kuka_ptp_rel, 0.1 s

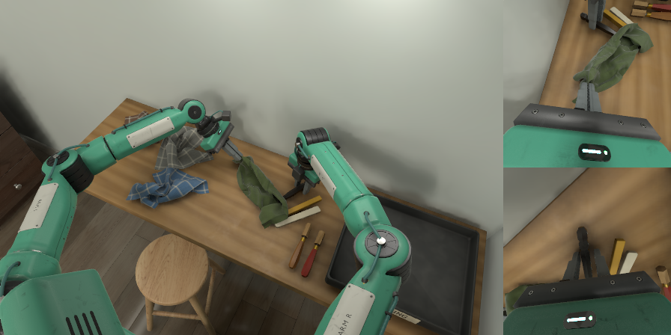R joints 95 10 -109 55 -74 79 -114, 742 -69 17, -4 1 -100, -41 -91 1, 28. L joints 74 37 -71 72 109 -68 -64, 735 156 56, 8 -67 -74, -100 -3 -9, 2. Torso joints 575. Base. Camera 133 -191 927, 53 26 -80, 44 -90 0

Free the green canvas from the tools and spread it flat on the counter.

R: PTP_REL {A1 0.12, A2 0.15, A3 -0.02, A4 0.85, A5 -0.08, A6 -0.16, A7 0.67}
L: GRIP(0.0)
